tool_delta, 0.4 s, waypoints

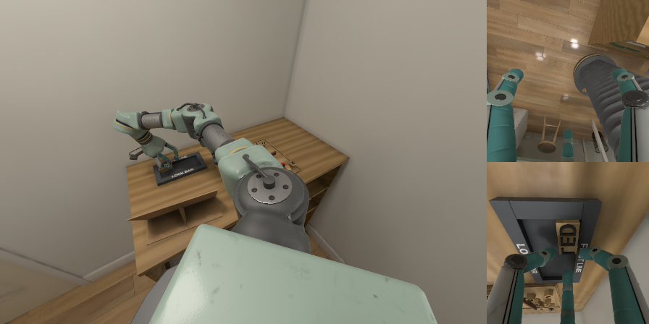R -340 515 556, 26 94 20, -4 -20 98, 40, tips 0 -30 147, 24 15 147, -23 13 146. L -426 323 -129, 0 100 0, 27 0 96, 142, tips 0 82 147, 71 -41 147, -71 -41 147. Base. Head -74 43. Camera 1411, 0 68 73, 100 0 0

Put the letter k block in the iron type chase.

R448502491505505529501t500501499i500499500m499501501 L500500500500500500500 B500500500
